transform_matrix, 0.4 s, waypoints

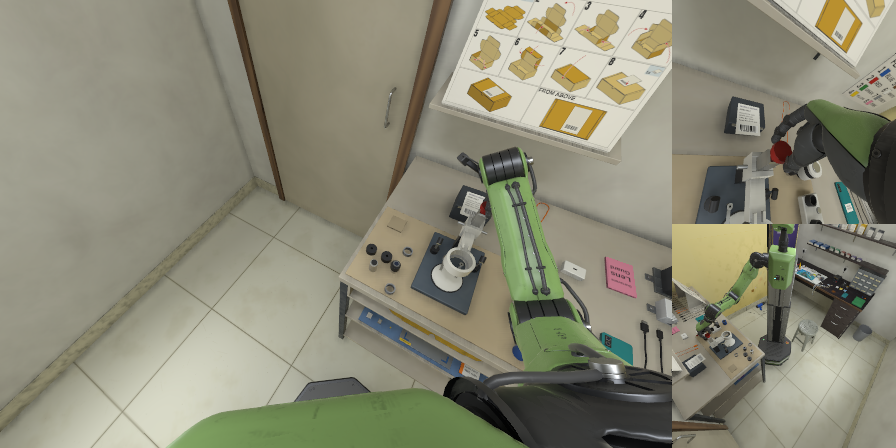R 524 -453 248, -2 -1 -100, 43 -90 0, 5, tips -2 33 125, 32 61 125, 7 44 69, -10 42 61. Base. Camera 122 -8 801, 57 -6 -82, -11 -99 0
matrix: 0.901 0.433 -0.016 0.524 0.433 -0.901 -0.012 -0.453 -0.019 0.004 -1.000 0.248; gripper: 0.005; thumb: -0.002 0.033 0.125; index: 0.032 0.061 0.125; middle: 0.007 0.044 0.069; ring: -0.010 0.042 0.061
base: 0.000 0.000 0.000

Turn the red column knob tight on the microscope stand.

matrix: 0.901 0.433 -0.016 0.524 0.433 -0.901 -0.014 -0.453 -0.020 0.005 -1.000 0.248; gripper: 0.000; thumb: 0.012 0.039 0.124; index: 0.024 0.055 0.122; ring: -0.010 0.042 0.062
